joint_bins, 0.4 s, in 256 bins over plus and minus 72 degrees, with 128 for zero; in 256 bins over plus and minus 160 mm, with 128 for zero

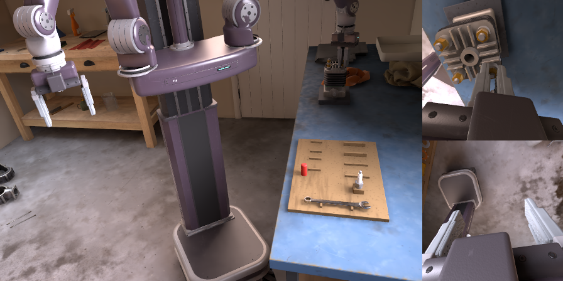R joints 42 1 27 106 0 46 -42, 301 -405 366, 0 0 -100, 0 -100 0, 94. L joints 92 45 24 77 0 34 26, 43 643 173, 0 0 -100, 88 48 0, 12. Torso joints 864. Base. Camera 1156 -324 706, -82 26 -51, 37 92 -13

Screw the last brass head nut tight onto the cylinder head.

128 128 128 128 128 128 128 255 128 128 128 128 128 128 39 0 128 128 128 128
